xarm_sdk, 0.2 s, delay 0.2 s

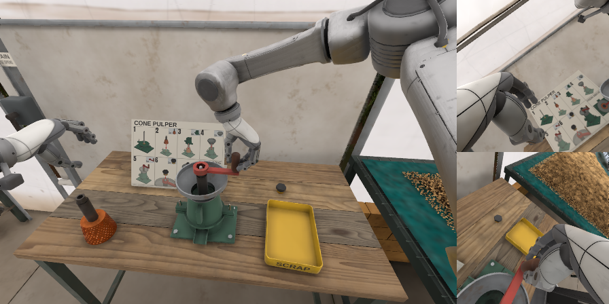R 604 -104 1168, 6 27 -96, -24 -93 -28, 19, tips 16 33 134, 25 68 135, 6 68 135, -11 63 132. L 616 288 1235, 52 -22 -82, -76 32 -57, 49, tips 13 -17 134, 25 -82 136, 6 -82 136, -11 -83 131. Base. Head -9 36. Camera 144 -10 1537, 80 -12 -58, -15 -99 0
right.set_servo_cartesian([604.5, -103.8, 1167.7, -164.0, 0.5, -14.0])
right.set_gripper_position(155)
right.move_thumb(15.7, 33.0, 133.8)
right.move_index(25.3, 67.8, 135.5)
right.move_middle(6.2, 68.2, 135.0)
right.move_ring(-11.0, 63.1, 131.5)
left.set_servo_cartesian([616.1, 287.6, 1235.2, -145.4, 0.0, -112.9])
left.set_gripper_position(401)
left.move_thumb(13.0, -16.9, 134.5)
left.move_index(25.2, -82.0, 135.6)
left.move_middle(6.3, -82.2, 135.5)
left.move_ring(-11.1, -82.9, 131.5)
base.move(0.0, 0.0, 0.0)
head.move(-8.7, 35.5)

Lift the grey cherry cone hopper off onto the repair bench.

right.set_servo_cartesian([613.0, -117.1, 1204.7, -164.0, 0.4, -11.3])
right.set_gripper_position(36)
right.move_thumb(16.7, 48.0, 129.7)
right.move_index(23.8, 58.0, 132.3)
right.move_middle(6.1, 63.4, 133.1)
right.move_ring(-11.0, 63.3, 131.5)
left.set_servo_cartesian([589.8, 203.8, 1188.9, -143.9, -0.4, -127.0])
left.set_gripper_position(310)
left.move_thumb(14.0, -26.3, 133.0)
left.move_index(24.2, -75.7, 134.6)
left.move_middle(6.3, -78.4, 135.0)
left.move_ring(-11.2, -80.4, 131.5)
base.move(-0.1, -0.1, 0.0)
